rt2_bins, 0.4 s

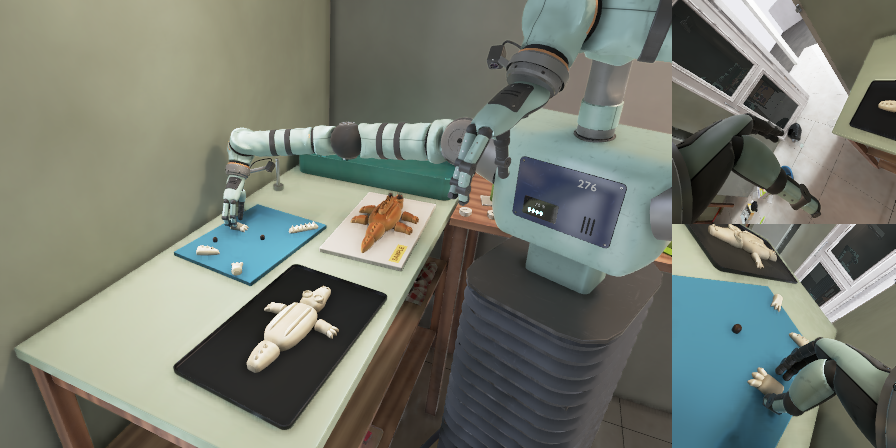R 393 -697 899, 0 0 -100, 85 52 0, 28, tips 13 19 105, 18 59 106, 4 60 105. L 467 25 1265, 0 0 -100, -100 0 0, 81, tips 13 10 103, 18 -89 104, 3 -90 105. Base. Camera 936 278 1474, -60 -65 -47, -74 67 2

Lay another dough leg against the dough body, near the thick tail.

0 128 128 118 128 128 128 209 128 132 128 128 127 128 128 124 128 128 128 128 128 128 128 0 128 128 128 128 128 128 128 128 128 128 128 128
